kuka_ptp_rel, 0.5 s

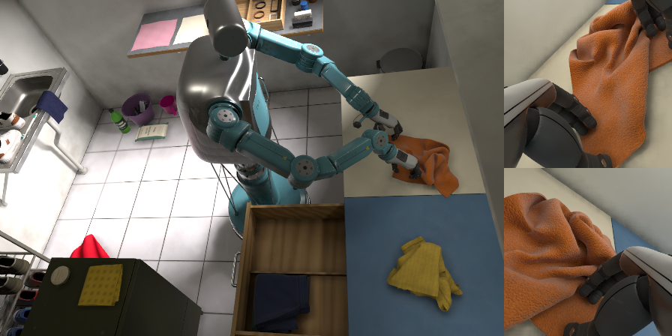R joints 70 29 -73 68 34 -63 69, 658 -232 838, 3 6 -100, 93 -36 0, 36, tips 15 21 124, 21 71 125, 4 72 125. L joints 70 -4 -76 54 29 -61 60, 612 -63 838, 0 -6 -100, -99 11 -1, 37, tips 15 -21 124, 21 -72 126, 4 -73 125. Torso joints 300. Base. Camera 462 -1066 2121, -24 56 -79, 97 8 -24

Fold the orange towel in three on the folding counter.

R: PTP_REL {A1 0.21, A2 0.28, A3 0.11, A4 0.65, A5 0.14, A6 -0.51, A7 0.01}
R: GRIP(36.9)
R: SET_thumb({thumb_x 0.1, thumb_y 1.3, thumb_z 0.0})
R: SET_index({index_x -0.1, index_y 1.7, index_z -0.3})
L: PTP_REL {A1 -0.56, A2 0.02, A3 1.22, A4 0.52, A5 -0.96, A6 -0.64, A7 -0.49}
L: GRIP(36.3)
L: SET_middle({middle_x -1.0, middle_y 1.5, middle_z -0.2})
